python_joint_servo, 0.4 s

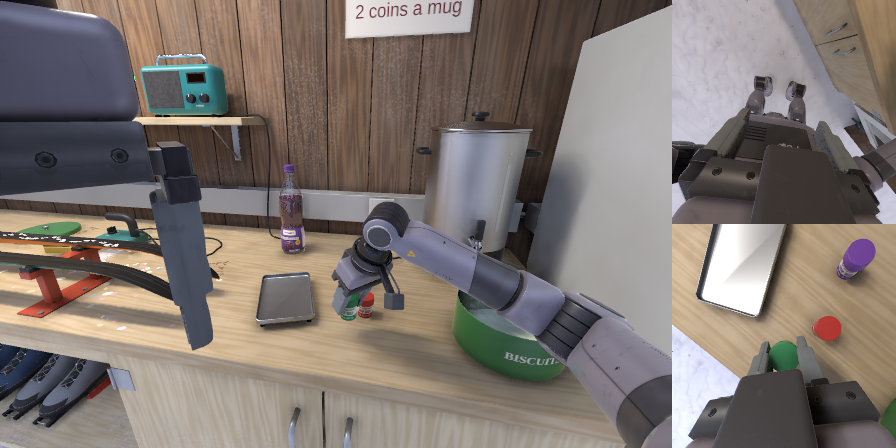R joints 60 56 -44 101 -116 91 -149, 529 -343 73, 43 3 -90, 4 -100 -1, 36. L joints 144 8 -92 86 -36 98 -99, 279 -7 324, 0 0 -100, 0 -100 0, 94. Torso joints 353. Camera 136 -52 418, 78 -52 -34, -56 -83 0
right.servo_j([1.045, 0.973, -0.764, 1.761, -2.032, 1.585, -2.599])
right.gripper.move(0.036)
left.servo_j([2.519, 0.132, -1.608, 1.493, -0.635, 1.716, -1.723])
left.gripper.move(0.094)
torso.move(0.353)

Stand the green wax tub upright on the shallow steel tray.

right.servo_j([1.264, 0.609, -0.893, 1.288, -2.250, 1.600, -2.490])
right.gripper.move(0.031)
left.servo_j([2.519, 0.133, -1.608, 1.494, -0.635, 1.716, -1.723])
